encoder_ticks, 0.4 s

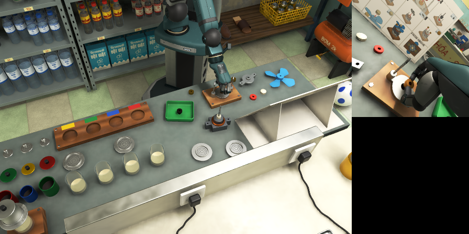R joints -46 12 122 8 0, 395 373 845, 0 0 -100, 69 72 0, 9, tips 18 29 107, 18 63 108, 7 44 63. Torso joints 470. Base. Camera 1287 560 1784, -56 -26 -79, -42 91 0
1521,2190,3442,2138,2049,9,18,29,107,18,63,108,7,44,63,470,0,0,2048

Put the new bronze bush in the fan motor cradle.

1519,2194,3446,2128,2047,0,18,32,105,19,58,106,7,44,63,470,0,0,2048
